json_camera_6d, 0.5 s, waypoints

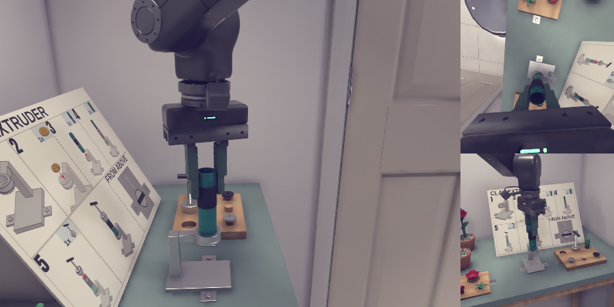R -35 48 523, 0 95 30, -94 10 -31, 27. Camera 367, 0 -95 -31
{"arm": {"position": [-0.035, 0.048, 0.523], "rotation": [0.328, 0.285, -0.901, -0.945, 0.100, -0.312], "gripper": 0.027}}

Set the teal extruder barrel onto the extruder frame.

{"arm": {"position": [-0.034, 0.048, 0.523], "rotation": [-0.124, 0.309, -0.943, -0.992, -0.035, 0.119], "gripper": 0.000}}
